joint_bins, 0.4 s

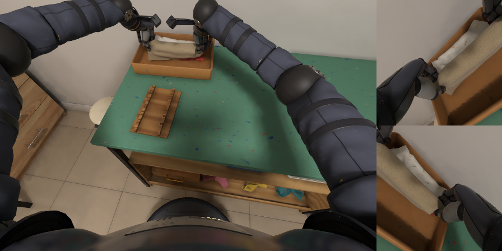R joints 76 8 -65 58 35 -72 44, 741 -43 853, 8 -7 -99, 100 3 8, 2, tips 16 42 124, 20 65 125, 4 52 126, -13 53 122, -27 55 110. L joints 96 23 -108 56 84 -42 23, 766 162 853, 9 4 -100, -96 28 -8, 3, tips 15 -35 124, 21 -54 126, 4 -51 125, -12 -47 122, -28 -49 109. Torso joints 563. Base. Head 0 58. Camera 119 0 1260, 53 0 -85, 0 -100 0

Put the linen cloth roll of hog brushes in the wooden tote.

127 125 128 118 128 134 124 0 128 128 128 128 128 128 128 128 128 128 128 128 128 128 128 123 123 130 117 130 129 122 0 128 128 128 128 128 128 128 128 128 128 128 128 128 128 128 128 128 128 128 128 128
